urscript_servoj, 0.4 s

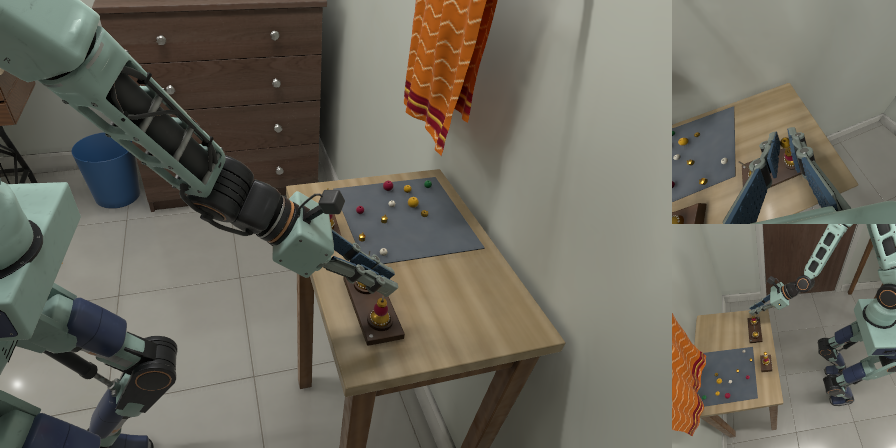R joints 49 36 44 131 17 -32 141, 600 -74 116, 79 -4 -61, -4 -100 2, 17. Torso joints 301. Base. Camera 441 -561 653, 13 75 -65, 99 -13 5
servoj([0.8565, 0.6218, 0.7728, 2.2935, 0.2925, -0.5608, 2.4544])
rq_move(224)
set_torso([0.301])
set_base([0.000, 0.000, 0.0000])

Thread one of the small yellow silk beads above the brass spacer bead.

servoj([0.8425, 0.6955, 0.7527, 2.2897, 0.2627, -0.6203, 2.4425])
rq_move(233)
